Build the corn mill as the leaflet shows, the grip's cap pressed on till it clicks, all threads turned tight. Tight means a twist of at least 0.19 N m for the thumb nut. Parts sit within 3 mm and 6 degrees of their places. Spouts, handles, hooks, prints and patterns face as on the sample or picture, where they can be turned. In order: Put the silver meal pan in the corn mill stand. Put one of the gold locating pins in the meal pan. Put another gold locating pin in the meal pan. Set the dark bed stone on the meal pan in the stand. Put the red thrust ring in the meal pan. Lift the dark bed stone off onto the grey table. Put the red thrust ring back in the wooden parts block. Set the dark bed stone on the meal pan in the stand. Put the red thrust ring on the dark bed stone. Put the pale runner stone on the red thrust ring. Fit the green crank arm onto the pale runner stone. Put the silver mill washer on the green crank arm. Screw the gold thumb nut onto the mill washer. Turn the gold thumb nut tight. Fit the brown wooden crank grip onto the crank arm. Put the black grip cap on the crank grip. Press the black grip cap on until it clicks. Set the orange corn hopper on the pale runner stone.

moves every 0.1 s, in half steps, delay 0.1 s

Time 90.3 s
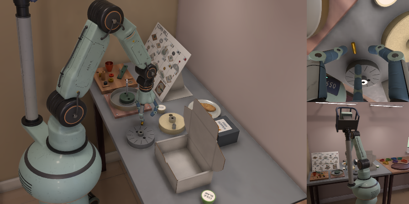C536 R496753567500600498568499427053t500466646i530517647m471518647e459617539

R500496500502484501500
R499498502500492500500
hold
R500500500
hold
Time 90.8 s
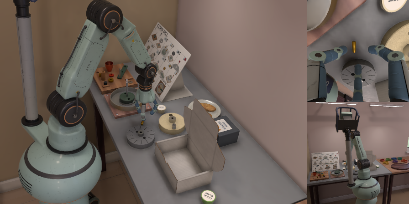C536 R496752567499600499576500435052t500466646i530517647m471517647e458616539

hold
Rt500493503i506503502m494503502
Rt500479505i519511504m480511504
Rt500464503i532519502m467518502
Rt500460497i534520498m466519498
Rt500474496i524514496m477514496
Rt500488496
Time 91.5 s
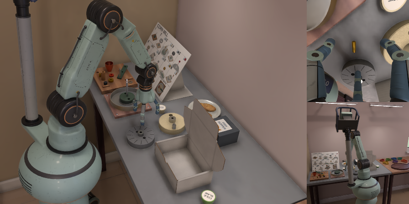C536 R496752567499600499576500435133t500424649i564537649m436537649e458616539

Ri504502498
hold
hold
R500488500t500506500i495497499m504497499
R500476500500502500500t500513501i490494500m510494500
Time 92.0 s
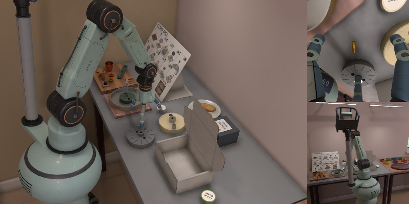C536 R496752567499600499576500435142t500418646i570541647m430541647e458616538

R500478500500512500500t500512500i490494500
R501490498500522500500t500509500i490494500m509494500
R503498499502532501500t500506500i490495500m509495500
R503504499502536501500t500504500i490495500m509495500
R501506498500538500500t500505500i490494500m509495500
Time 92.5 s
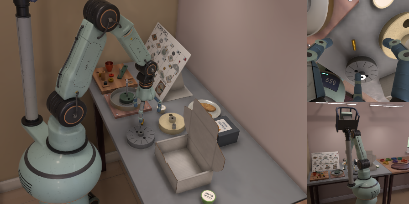C536 R496748567499600500565500424115t500434647i556532647m443533647e456614536

R501506498500538500500t500506500i490494500m509495500
R503508499500534500500t500508500i490494500m509495500
R503512499500530500500t500508500i490494498m509494500
R500520500500518500500t500508500i490494494m510494497
R498524499t500508500i490494490m510494493
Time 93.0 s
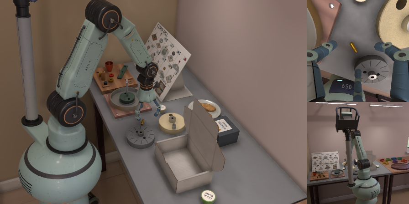C536 R496750566499600500536500407086t500444647i540523646m457525647e458615537

R500516500t500508500i493496491m510494489
R500506500t500511495m505497493
Rt500512491i497498495m503498494
Rt500512489i498499497m503499496
Rt500509494i497499498m503498498
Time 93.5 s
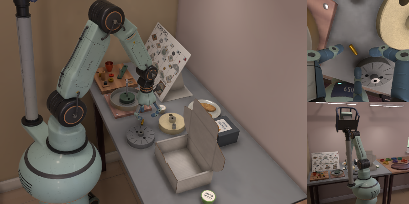C536 R496753566499600500534500406057t500460642i529517635m470517636e460617539

Rt500502502i496498502m504498502
Rt500503505m504498502
Rt500503505i496498502m504498502
Rt500507501i496498502m504498502
Rt500506499m504498502
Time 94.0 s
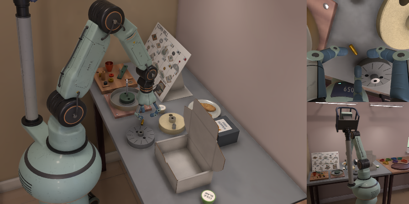C536 R496753566499600500534500406043t500469641i524514635m475515636e460617539

Ri499499502m504498501
Rt500501499i501500503m502499502
Rt500500498m500500502
Ri502501502m499500502
Rt500502498i503501502m498501502
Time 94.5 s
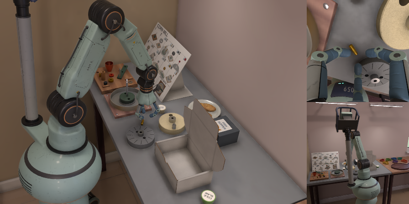C536 R496753566499600500534500406036t500474640i523513639m479513639e460617539

Rt500501499i503502502m498501502
Rt500500501i503501502m498501502
Rt500498503i502501502m498501502
Rt500497504i502501502m498501502
R500508500t500496504i502502502m498501502
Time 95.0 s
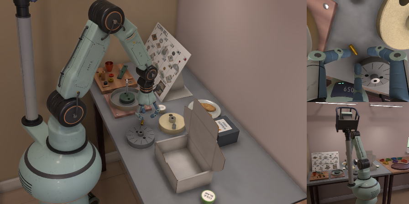C536 R496753566499600500534500406041t500474640i527515642m475514643e460617539

R499518502t500495504i502502502m498501502
R499524502501502498500t500495504i502502502m497501502
R497526501t500496503i503501502m497501502
R498526499500500500500i503501502m498501502
R500524500m499501501
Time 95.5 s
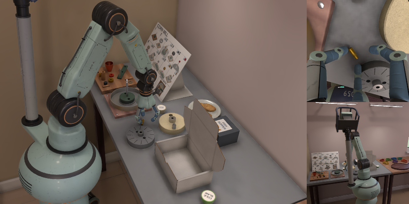C536 R496759567500600500533500406052t500467646i531518646m471516646e462619541

R502522501
R500518500
R500512500
hold
hold
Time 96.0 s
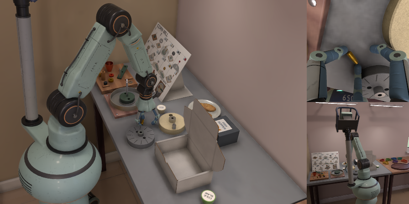C536 R496763567500600500533500406054t500466647i533519647m471517646e466622544

Rt500507500m504498501
Ri500501500
hold
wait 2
Rt500501500i500499500
hold
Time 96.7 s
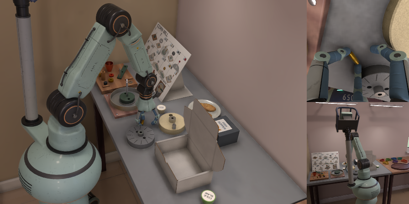C536 R496763567499600499533500406048t500473647i533519647m473516647e466622544

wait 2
R502496501t500501499
R502488501
R500482500
R498478499m502498501
R498474499
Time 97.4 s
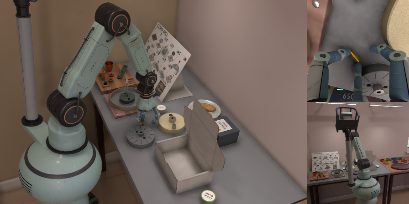C536 R496761567500600500533500406046t500474646i533519647m474515648e464621543

R500474500t500499500
R500484500t500499501m501500500
hold
hold
R499498502500492500500t500491497i500500493m492504494
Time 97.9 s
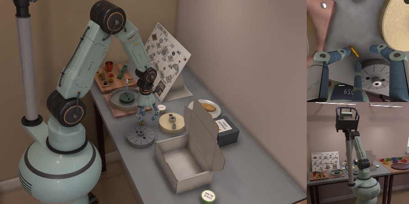C536 R496756567500600500533500406046t500473647i533519647m476514648e461618540

R499494502500482500500t500494492i495497486m497502484
R498496504500468500500t500497487i495497488
R498502506500452500500t500502489i493496493m502499491
R498504506498440499500t500505494i491495498m507496497
R498504506498434499500i490494499m510494499
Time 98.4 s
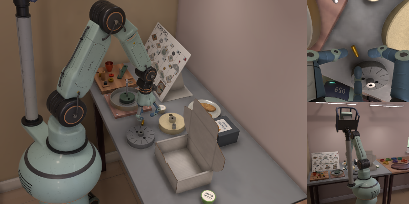C536 R496756567500600500555500416045t500469634i526515634m474515633e461618540

R498504506500432500500t500503499i495497499m504497500
R497502507500432500500t500505500i496498500m504497500
R497502507498432499500t500507500m503498500
R495504507498432499500t500505500i498499500
R495504507500432500500t500504500
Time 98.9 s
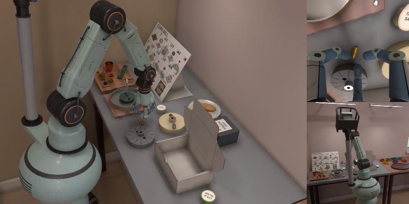C536 R495756569500600499594499466026t500477633i517510633m482510633e461619542

R498502506500434500500t500501499i497498499m502499499
R498502506500438500500t500503497i494496496m506497496
R498502506500444500500t500501499i498499499m502499499
R498502504500460500500t500501501i502501501m498501501
R499502502500476500500
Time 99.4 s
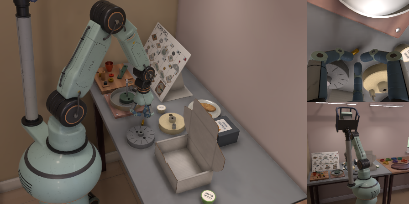C536 R494757571501600500597500526016t500481631i513507631m487507630e461619543

R499500502500488500500
R500500500
hold
hold
R500512500499502502500
